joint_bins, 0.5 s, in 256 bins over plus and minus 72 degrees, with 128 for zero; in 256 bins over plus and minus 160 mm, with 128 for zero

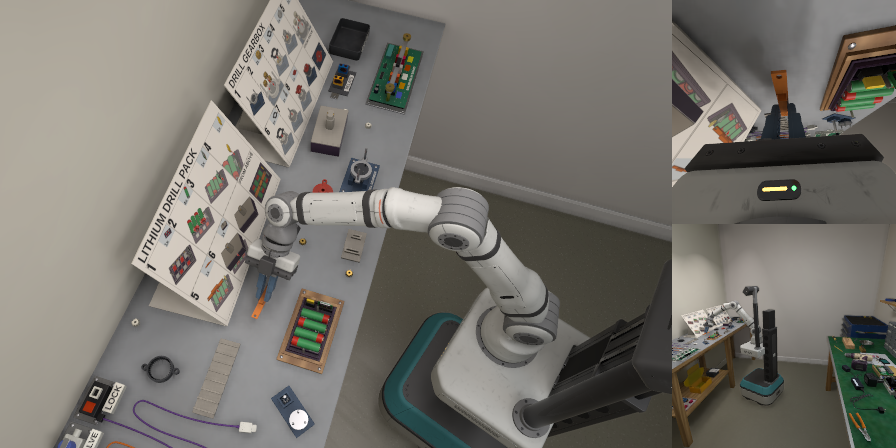R joints -19 34 85 43 64 75, 592 323 54, -15 60 -79, -97 -24 0, 10. Torso joints 358. Camera 248 608 1187, 25 -42 -88, -81 -58 5

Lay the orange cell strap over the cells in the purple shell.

122 104 158 129 125 124 0 128
